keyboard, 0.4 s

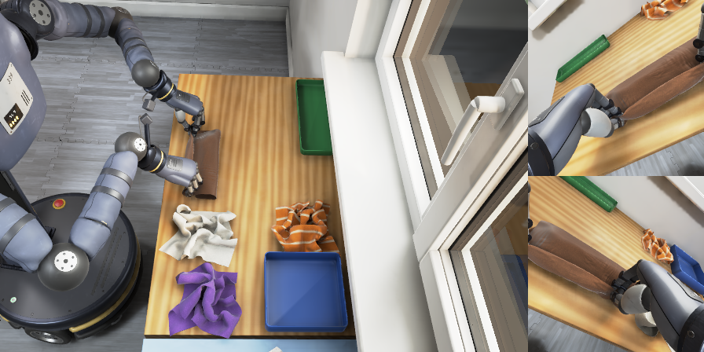R -151 1063 752, 4 99 11, 100 -5 1, 0, tips 15 48 121, 22 58 126, 5 56 125, -12 50 122, -27 53 109. L -153 1065 938, 5 99 -10, -100 5 -1, 0, tips 16 -42 124, 22 -52 126, 3 -47 125, -12 -47 122, -27 -49 109. Base. Camera 1846, 4 80 59, 100 -5 0

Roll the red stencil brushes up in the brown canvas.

R> d1 f1 j1 L> f1 j1
